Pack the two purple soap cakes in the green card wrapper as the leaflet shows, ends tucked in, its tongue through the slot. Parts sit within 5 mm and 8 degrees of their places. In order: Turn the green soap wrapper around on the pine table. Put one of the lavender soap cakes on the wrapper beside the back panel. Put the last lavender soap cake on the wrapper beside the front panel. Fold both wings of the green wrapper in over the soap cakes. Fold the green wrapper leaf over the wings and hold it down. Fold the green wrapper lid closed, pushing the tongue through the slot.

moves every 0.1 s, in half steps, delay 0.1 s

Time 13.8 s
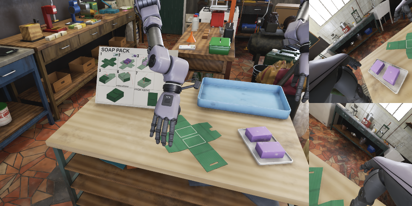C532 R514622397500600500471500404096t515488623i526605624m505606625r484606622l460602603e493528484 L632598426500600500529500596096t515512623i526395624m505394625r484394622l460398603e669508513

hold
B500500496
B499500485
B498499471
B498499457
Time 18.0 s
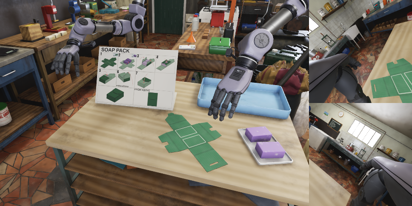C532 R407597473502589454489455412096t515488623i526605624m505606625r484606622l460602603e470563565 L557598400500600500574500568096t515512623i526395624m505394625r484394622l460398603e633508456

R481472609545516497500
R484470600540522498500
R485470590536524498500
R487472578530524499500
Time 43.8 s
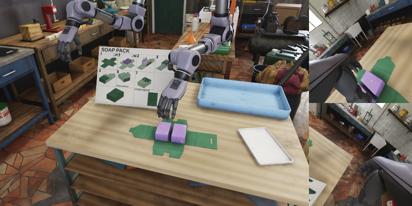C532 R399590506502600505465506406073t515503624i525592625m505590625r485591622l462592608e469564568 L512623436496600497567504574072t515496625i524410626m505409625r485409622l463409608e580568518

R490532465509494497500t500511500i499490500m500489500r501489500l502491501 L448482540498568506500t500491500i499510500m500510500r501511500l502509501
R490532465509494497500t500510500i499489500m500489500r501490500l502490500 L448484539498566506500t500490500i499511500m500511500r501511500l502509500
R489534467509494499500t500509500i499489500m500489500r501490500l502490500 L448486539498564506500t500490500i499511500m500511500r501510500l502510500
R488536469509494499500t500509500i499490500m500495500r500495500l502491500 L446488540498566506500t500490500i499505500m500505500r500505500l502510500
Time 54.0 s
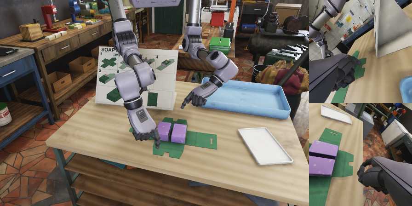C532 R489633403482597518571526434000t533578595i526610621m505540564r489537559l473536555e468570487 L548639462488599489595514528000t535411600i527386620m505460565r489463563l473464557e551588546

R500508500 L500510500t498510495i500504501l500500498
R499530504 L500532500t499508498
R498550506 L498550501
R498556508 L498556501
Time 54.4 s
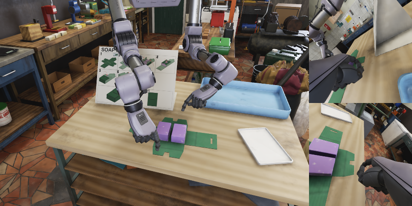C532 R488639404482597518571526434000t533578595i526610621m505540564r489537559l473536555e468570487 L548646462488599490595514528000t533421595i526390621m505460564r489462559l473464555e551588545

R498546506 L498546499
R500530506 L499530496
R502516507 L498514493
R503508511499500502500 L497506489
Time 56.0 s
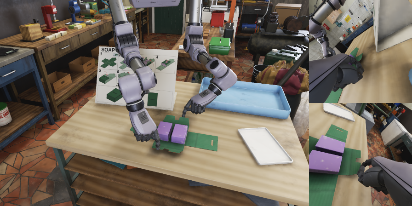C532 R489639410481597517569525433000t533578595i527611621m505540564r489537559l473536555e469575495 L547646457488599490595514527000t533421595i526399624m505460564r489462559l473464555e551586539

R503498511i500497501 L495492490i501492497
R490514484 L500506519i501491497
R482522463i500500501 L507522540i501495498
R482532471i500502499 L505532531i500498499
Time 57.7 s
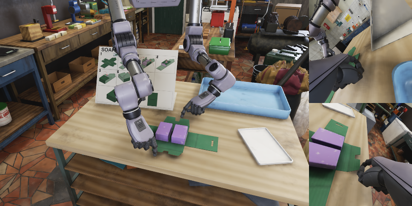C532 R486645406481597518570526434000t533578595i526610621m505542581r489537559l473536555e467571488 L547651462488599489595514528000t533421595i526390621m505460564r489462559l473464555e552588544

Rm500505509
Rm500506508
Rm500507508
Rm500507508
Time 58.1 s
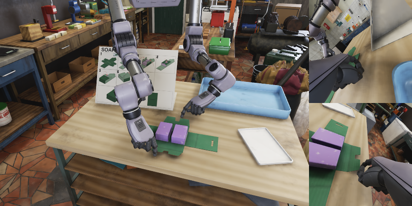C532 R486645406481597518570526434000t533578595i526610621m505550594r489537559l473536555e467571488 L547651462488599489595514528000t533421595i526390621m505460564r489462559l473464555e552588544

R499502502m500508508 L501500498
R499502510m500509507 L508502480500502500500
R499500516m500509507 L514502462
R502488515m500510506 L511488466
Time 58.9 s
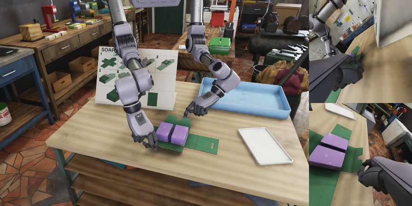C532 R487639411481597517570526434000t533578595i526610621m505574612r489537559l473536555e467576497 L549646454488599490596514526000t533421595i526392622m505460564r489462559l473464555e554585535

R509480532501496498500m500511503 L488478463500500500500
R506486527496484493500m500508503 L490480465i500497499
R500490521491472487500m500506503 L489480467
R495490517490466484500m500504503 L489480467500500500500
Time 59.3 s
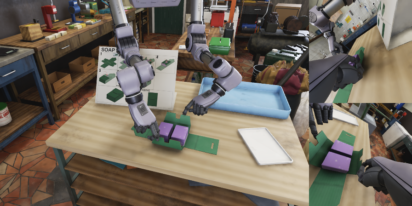C532 R488635417483598513576521439006t533578595i526610621m505587616r489537559l473536555e466580503 L547641446488599490596514525000t533421595i527389621m505460564r489462559l473464555e553582528

R495490517490464484500m500504503 L490480465500502500500i500499500
R497496518490464484500m500504502 L490484465
R501500517490466484500m500504502 L489490467
R502506515490466484500m500504502 L490496470
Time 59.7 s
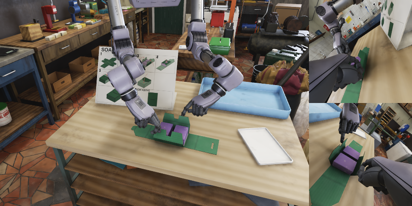C532 R488634420492600503590509458008t533578595i527611621m505592620r489537559l473536555e461583506 L544637439488599490596514524000t533421595i527389621m505460564r489462559l473464555e552579522

R502510513490466484500m500504502 L493500469498502499500
R501518511490466484500m500504502 L492506470
R502524507488464484500m500504502 L493514475
R501526502488466484500m500505501 L494518479500502500500
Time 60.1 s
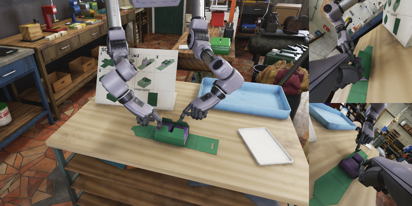C532 R489637423505600493599494486012t533578595i527611621m505599623r489537559l473536555e453583505 L542638432488599490596514523000t533421595i527388621m505460564r489462559l473464555e553573513

R502528499490466484500m500505501 L495520484i500501500
R504524493490466484500m500505501 L497518489
R502520488490468484500m500504501 L500514494i500502500
R500512492495480490500m500504501 L501508498i500502501
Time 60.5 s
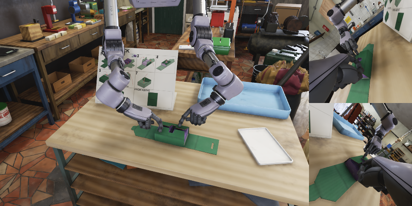C532 R490641422518598489598483510014t533578595i527611621m505604624r489537559l473536555e451581500 L541641429487599490596515522000t533421595i527388621m505460564r489462559l473464555e554569509

R501504498499492498500m500504501 L500504500
Rm500504501 Li500502501
Rm500504501
Rm500503501 Li500503501
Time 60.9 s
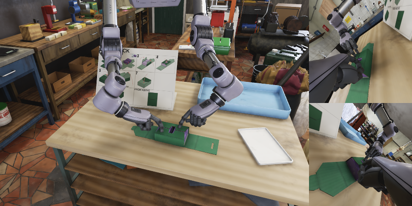C532 R491643421524596488596479519017t533578595i526610621m505611625r489537559l473536555e450579495 L541642429487599490596515522000t533421595i527389621m505460564r489462559l473464555e555569508

R501502502m500501500
R503500509m500499499 L502506501i500503501
R507500519 L502508501
R508500523m500498499 L502506501
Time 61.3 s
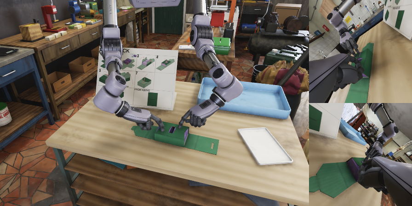C532 R491642422524596488596479519017t533578595i526610621m505611625r489537559l473536555e450579496 L541643429487599490596515522000t533421595i527389621m505460564r489462559l473464555e555569508

R506502521m500497499
R502510513m500496499 Li500504502
R498518506m500497500 L502502501
R499514502m500498502 L510492501502494499500i500505502
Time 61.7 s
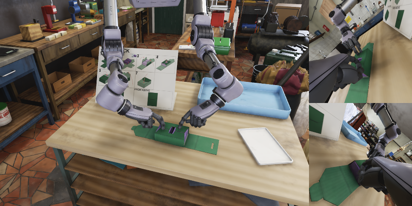C532 R492644426524596488596478519017t533578595i527611621m505610623r489537559l473536555e450581501 L541643429487599490596515522000t533421595i527389621m505460564r489462559l473464555e555568507

Rm500495504 L524482503505484497500
R501510502 L551480503511466497500i500501500
Rm500494504 L579482501515446498500i500498499
Rm500494504 L599492499517436499500i500497499
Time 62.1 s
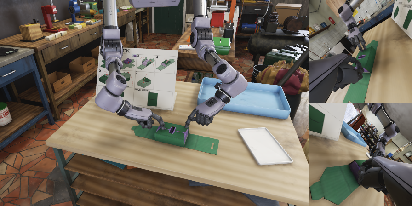C532 R492644426526596488595477520017t533578595i527611621m505610625r489537559l473536555e449581500 L552639429490599495588511547000t533421595i526392622m505460564r489462559l473464555e558574514

L601504498517436499500
Rm500495503 L599516491517440499500
Rm500496501 L587528489515448498500
Rm500496500 L561528492511460497500
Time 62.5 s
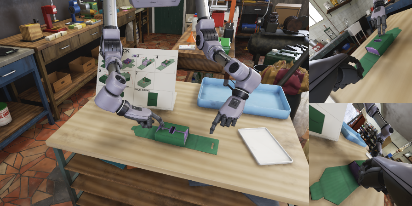C532 R492643426527596488595476520017t533578595i527611621m505609626r489537559l473536555e449581500 L573642427491600504558502581000t533421595i526390621m505460564r489462559l473464555e566574516

Rm500499498 L535524496507474498500
Rm500499498 L515514498502488499500
L506504500
Rm500498501
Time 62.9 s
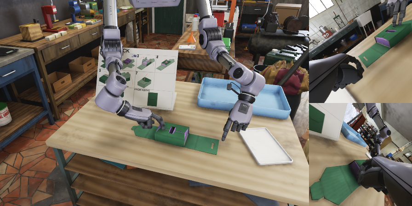C532 R492644426526596488595477519017t533578595i527611621m505610623r489537559l473536555e449581500 L578645427491599506548499588000t533421595i526390621m505460564r489462559l473464555e568573515

Rm500497503
Rm500494504 L499500502500500500500
Rm500494504
Rm500494504
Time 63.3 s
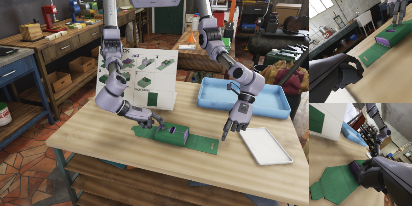C532 R492644426526596488595477519017t533578595i527611621m505610624r489537559l473536555e450581500 L578645427491599506548499588000t533421595i526390621m505460564r489462559l473464555e567573515

Rm500494504
hold
Rm500495502
Rm500495500
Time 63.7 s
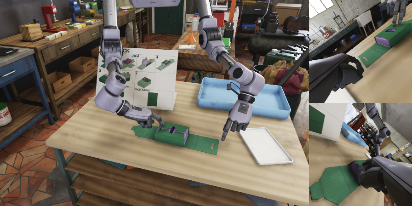C532 R492643426527596488595476520017t533578595i527611621m505609627r489537559l473536555e449581500 L578645427491599506548499588000t533421595i526390621m505460564r489462559l473464555e567573515

Rm500498499
Rm500499498
L504502501
Rm500498500
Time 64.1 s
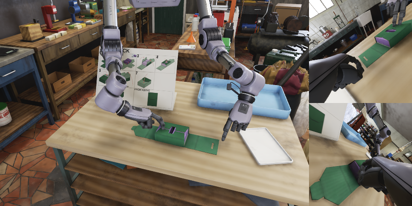C532 R492644426526596488595477519017t533578595i527611621m505610624r489537559l473536555e449581500 L578645427491599506548499588000t533421595i526390621m505460564r489462559l473464555e567573515

Rm500497502 L501500502
Rm500496504
Rm500494504
Rm500494504 L501510498
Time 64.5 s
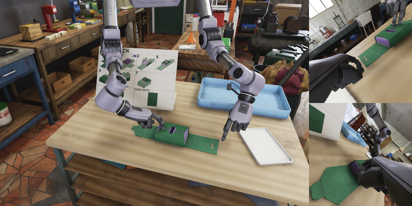C532 R492644426526596488595477519017t533578595i527611621m505610625r489537559l473536555e449581500 L578645427491599505548499588000t533421595i526390621m505460564r489462559l473464555e568573515

Rm500494504 L499526496
L499530496
Rm500495502 L498522501
Rm500495500 L494512505
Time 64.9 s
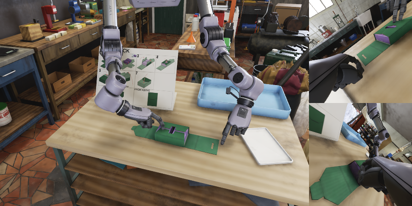C532 R492643426526596488595476520017t533578595i527611621m505610627r489537559l473536555e449581500 L577650426491599505548500588000t533421595i526390621m505460564r489462559l473464555e568570512

Rm500498499 L489506507
Rm500499498 L487504509
Rm500499498 L489504509
Rm500498500 L491502508
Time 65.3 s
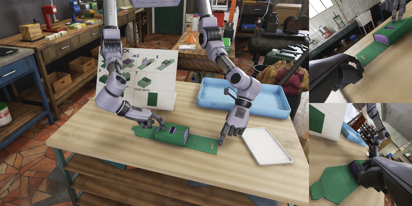C532 R492644426526596488595477519017t533578595i527611621m505610624r489537559l473536555e449581500 L576651426491599505547500588000t533421595i527389621m505460564r489462559l473464555e567572513

Rm500497502 L493500508
Rm500495504 L494496506i500501500
Rm500494504 L494490506i500501500
Rm500494504 L492482506
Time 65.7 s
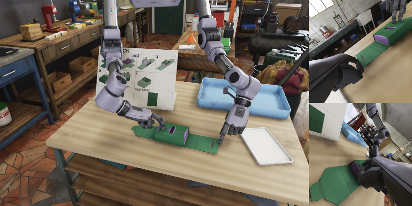C532 R492644426526596488595477520017t533578595i527611621m505610624r489537559l473536555e450581500 L575650426491600505547500588000t533421595i526390621m505460564r489462559l473464555e566573514

Rm500494504 L489472507
Rm500495504 L484466510
Rm500496503 L480466511
Rm500496501 L475466513
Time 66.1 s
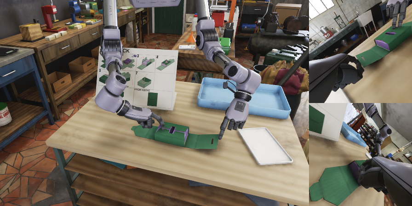C532 R492643426527596488595476520017t533578595i527611621m505610627r489537559l473536555e449581500 L574641427492600504546500589000t533421595i526391621m505460564r489462559l473464555e563576519

Rm500497499 L469466518
Rm500500498 L465470519i500499500
Rm500500498 L461472517
Rm500498499 L494492506
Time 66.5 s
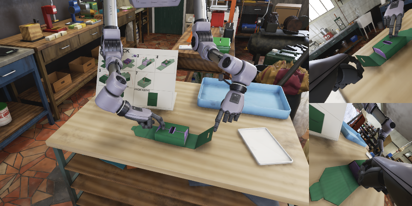C532 R492644426526596488595477519018t533578595i527611621m505611624r489537559l473536555e450581500 L566634430491599505547500588000t533421595i526390621m505460564r489462559l473464555e557579523

Rm500497500 L551518482
Rm500494503 L573550474
Rm500493504 L545580484
Rm500494504 L515580498
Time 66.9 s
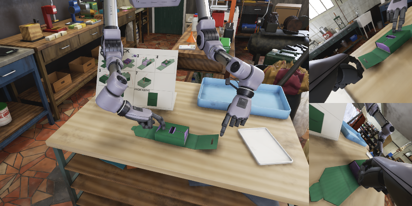C532 R492644426526596488595477519018t533578595i527611621m505611624r489537559l473536555e450581500 L577645426491599506548499588000t533421595i526390621m505460564r489462559l473464555e567573515

Rm500494504 L504538501
Rm500493504
Rm500492504
Rm500492502
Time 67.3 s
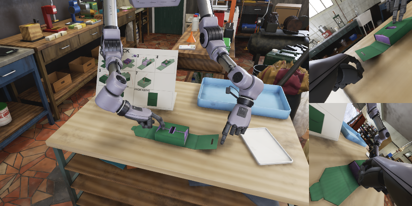C532 R492643426526596488595476519018t533578595i527611621m505611626r489537559l473536555e449581500 L577649426491599506548499588000t533421595i526390621m505460564r489462559l473464555e568571512

Rm500491501
Rm500495500 L499500502
Rm500496499 L492496506
L484488510
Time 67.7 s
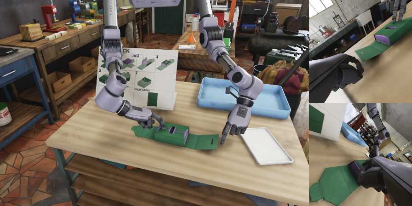C532 R492644426526596488595476519018t533578595i527611621m505611624r489537559l473536555e450581500 L576649426491599505548500588000t533421595i526390621m505460564r489462559l473464555e567572514

Rm500494500 L478474512
Rm500493502 L473464513
Rm500492503 L469460513
Rm500493504 L468466515500502500500
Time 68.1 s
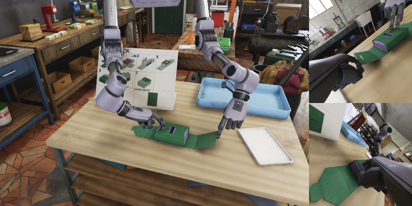C532 R492644426526596488595477519017t533578595i527611621m505611623r489537559l473536555e450581500 L572642428491599505547500588000t533421595i526390621m505460564r489462559l473464555e563576519

Rm500494504 L470470516499508502500
Rm500494504 L471478514497514503500
Rm500493504 L478506510495516503500
Rm500492503 L483534507495514503500
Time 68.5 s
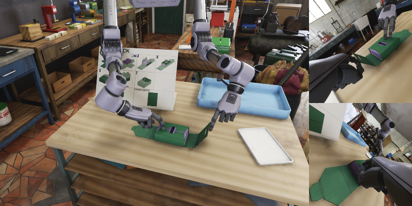C532 R492643426526596488595476519018t533578595i527611621m505611626r489537559l473536555e450581500 L565637431490599503553502585000t533421595i526390621m505460564r489462559l473464555e558579523

Rm500491501 L484546505495516503500
Rm500494500 L482546505495516503500
Rm500496499 L482540503495514503500
Rm500496499 L482534505495514503500
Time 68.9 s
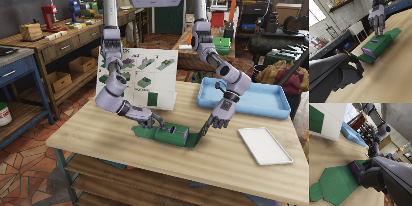C532 R492644426526596488595476519017t533578595i527611621m505611625r489537559l473536555e450581500 L561647431488599501563507577000t533421595i526390621m505460564r489462559l473464555e559578521

Rm500495500 L481516507495516503500
Rm500493501 L477498506493516502500
Rm500492503 L473488506493516502500
Rm500494504 L467488511497516503500
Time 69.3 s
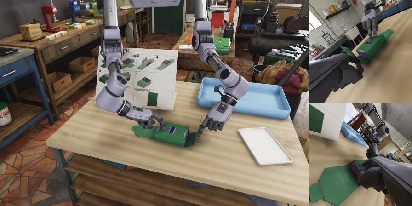C532 R492644426526596488595477519017t533578595i526610621m505610623r489537559l473536555e450581500 L558648431487599497570511570000t533421595i526392622m505460564r489462559l473464555e559578520

Rm500494504 L465490510497516503500i500498499
Rm500494504 L474488504495516503500i500498499
Rm500493504 L484482505
L493476504i500497499
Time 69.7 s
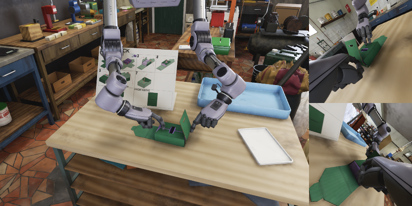C532 R492644426526596488595477519018t533578595i527611621m505611626r489537559l473536555e450581500 L551645433484599496578515561000t533421595i526391622m505460564r489462559l473464555e557578521

Rm500492502 L493476502
Rm500493500 L489478495i500497498
Rm500496499 L483484495i500498499
Rm500497499 L478492497
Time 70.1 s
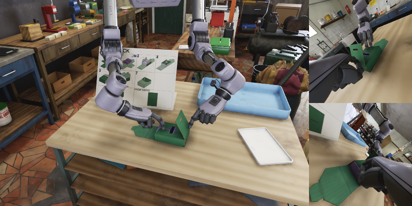C532 R492644426526596488595476519017t533578595i527611621m505610625r489537559l473536555e449581500 L549640432484599496578515561000t533421595i526390621m505460564r489462559l473464555e555579522

Rm500495500 L478500497i500499500
Rm500494501 L480508496
Rm500492503 L485514495
R498508501m500492504 L487518496
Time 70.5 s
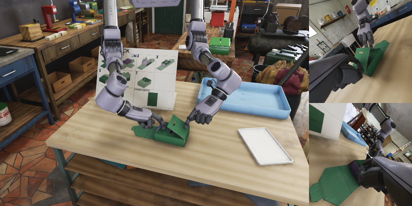C532 R492644426526596488595477519017t533578595i527611621m505611623r489537559l473536555e450581500 L544641431484599496578515561000t533421595i527389621m505460564r489462559l473464555e552578521

R498498493m500494504 L490522493
R497486489m500493504 L494522492i500501500
R488472492m500493503 L497516495
R474464503m500498500 L500512500501500498500i500502501
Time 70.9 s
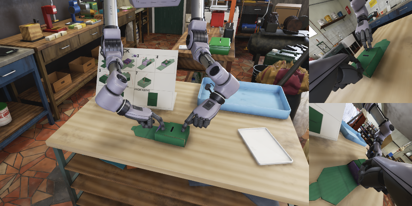C532 R492641424525596488596478519015t533578595i526610621m505605628r489537559l473536555e450581499 L543643429483598495578516561000t533421595i527387619m505460564r489462559l473464555e552576518

R467472511m500504498 Li500502501
R469482512m500505497
R479492506m500504498 Li500503502
R493496502
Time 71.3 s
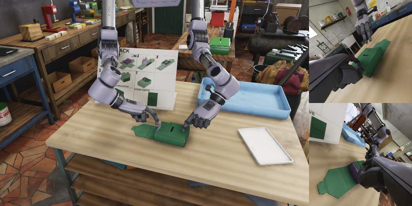C532 R485636426523596488596479519016t533578595i526610621m505609625r489537559l473536555e444582503 L543644429482598494578518561000t533421595i527386619m505460564r489462559l473464555e552576518

Li500504503
Rm500501500 Li499507503
hold
Li499506502
Li499507503
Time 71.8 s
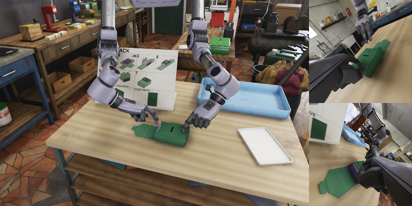C532 R485636426523596488596479519017t533578595i526610621m505610625r489537559l473536555e444582503 L543643429482598494578518560000t533421595i527387620m505460564r489462559l473464555e553576518

R498502499 Li499508503
hold
R498500501
Li499509503
L501512504
R500502500 L501514504i499509503
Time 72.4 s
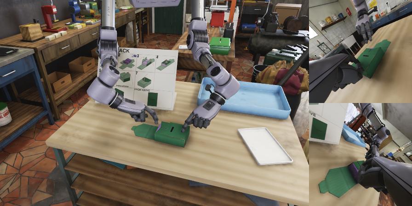C532 R485636426523596488596479519017t533578595i526610621m505610625r489537559l473536555e444582503 L542643429482598494578518560000t533421595i527388621m505460564r489462559l473464555e552576518

Re502490499 Li499509503e498486493
Re503478497 Le501472490
Re504468495 L501514504i499510503e503460484
Re506464494 Le506454481
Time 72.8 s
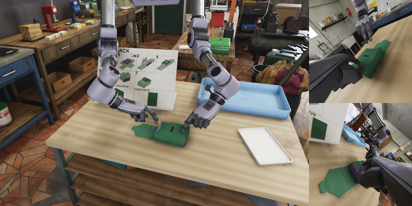C532 R485636426523596488596479519017t533578595i526610621m505610625r489537559l473536555e444580502 L542643429481598494578518560000t533421595i527389621m505460564r489462559l473464555e553574517

Re506464494 Le506452479
Re504468495 Le505456478
R499500502e504476495 L502512507i499510504e503464482
Re502486499 Le501476490
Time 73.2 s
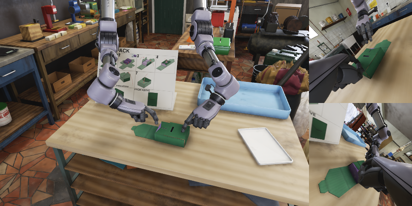C532 R485636426524596488596479519017t533578595i526610621m505610625r489537559l473536555e445572501 L542643429481598494578518560000t533421595i527389621m505460564r489462559l473464555e555564514

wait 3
Li499510503
hold
Rt500499501m500499500
Rt499489512i500499502m500486501
